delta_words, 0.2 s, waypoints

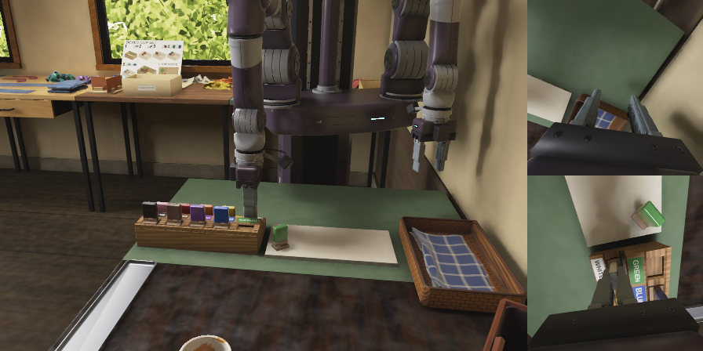R -32 456 954, 0 100 0, -14 0 -99, 12. L 424 379 1053, 0 100 0, 99 0 16, 50. Base. Camera 525, 0 36 93, 100 0 0

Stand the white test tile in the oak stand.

R right 1 down 7 close 4 L right 0 B500500500
